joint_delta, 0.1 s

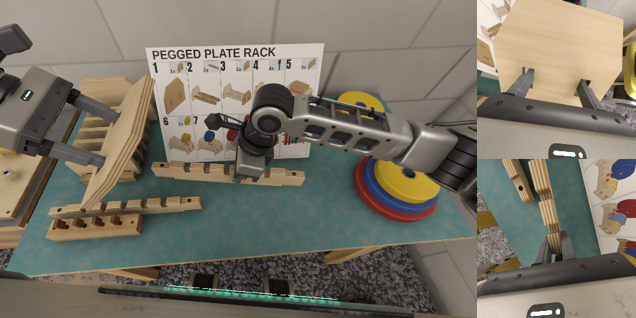R joints 60 21 -80 107 65 -82 -8, 356 25 97, -1 26 -97, 100 -1 -1, 18. L joints 44 97 -49 130 129 -55 -61, 315 228 257, 11 -70 -71, -99 -16 1, 81. Torso joints 403. Base. Head 4 56. Camera 111 5 524, 56 4 -83, 7 -100 0

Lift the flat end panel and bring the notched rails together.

R480438468408480539423482 L500501499500503501497490 B500500500 E500499
